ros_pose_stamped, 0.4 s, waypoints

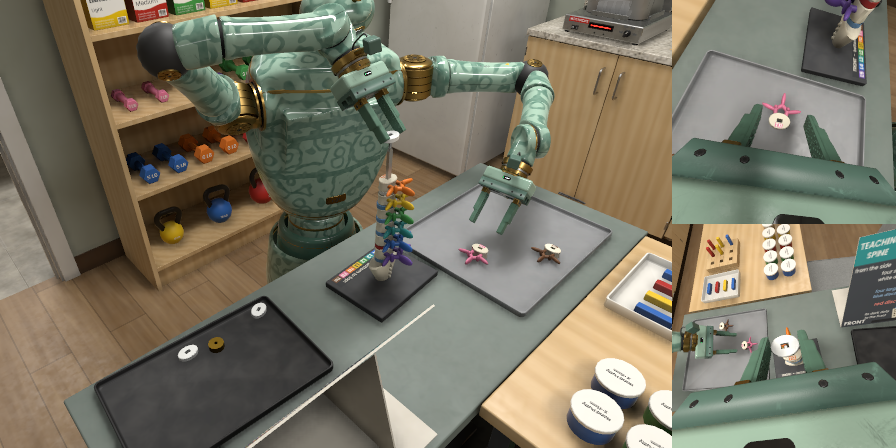R 506 -41 1114, 63 28 -72, 39 -92 -1, 37. L 515 223 839, 27 -62 -73, -92 -38 -1, 58. Base. Camera 1227 -463 1503, -75 32 -58, 40 91 -1
right_pose: {position: {x: 0.5064, y: -0.0411, z: 1.1144}, orientation: {x: -0.910, y: -0.185, z: -0.364, w: 0.078}}
right_gripper: {position: 0.0373}
left_pose: {position: {x: 0.5154, y: 0.2229, z: 0.8394}, orientation: {x: 0.773, y: -0.519, z: 0.306, w: 0.199}}
left_gripper: {position: 0.0584}
base: {forward: 0.0000, left: 0.0000, turn_left: 0.000}

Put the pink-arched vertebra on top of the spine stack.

right_pose: {position: {x: 0.5064, y: -0.0411, z: 1.1064}, orientation: {x: -0.910, y: -0.185, z: -0.363, w: 0.078}}
right_gripper: {position: 0.0274}
left_pose: {position: {x: 0.5152, y: 0.2232, z: 0.8395}, orientation: {x: 0.773, y: -0.519, z: 0.306, w: 0.199}}
base: {forward: 0.0000, left: 0.0001, turn_left: 0.000}
